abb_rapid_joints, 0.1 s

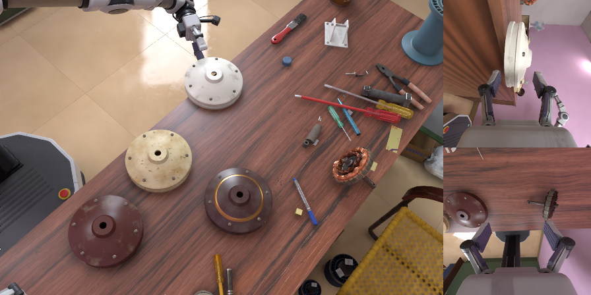R joints 129 -16 66 11 -63 7, 661 -97 239, 0 0 -100, 0 -100 0, 96. L joints 50 63 32 113 -110 -47, 379 736 28, 88 -47 -9, 8 -4 100, 63. Torso joints 618. Camera 949 106 1006, -27 38 -89, 74 67 6
T_ROB_R: MoveAbsJ [129.2,-16.2,65.6,11.5,-62.9,7.4], vmax, fine, tool0;
T_ROB_R: g_MoveTo 96.0;
T_ROB_L: MoveAbsJ [50.0,63.5,32.1,113.5,-110.1,-46.6], vmax, fine, tool0;
T_ROB_L: g_MoveTo 63.0;
Set_torso [618.4];

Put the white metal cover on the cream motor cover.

T_ROB_L: MoveAbsJ [50.0,63.5,32.0,113.5,-110.0,-46.6], vmax, fine, tool0;
